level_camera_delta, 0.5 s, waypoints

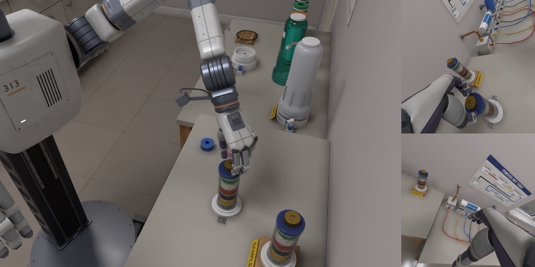R -275 384 253, 0 100 0, 81 0 -58, 96, tips 15 -12 123, 21 106 124, 4 106 125, -13 107 122, -28 104 102. L 78 612 548, 0 100 0, -46 0 89, 43, tips 15 -17 124, 23 -76 126, 7 -76 126, -10 -40 66, -22 -40 59. Base. Camera 800, 0 68 73, 100 -1 0

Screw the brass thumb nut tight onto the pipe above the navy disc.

R501500501 L502501500499410500501t500500500i500500500m500500500r500500500l500500500 B500500500
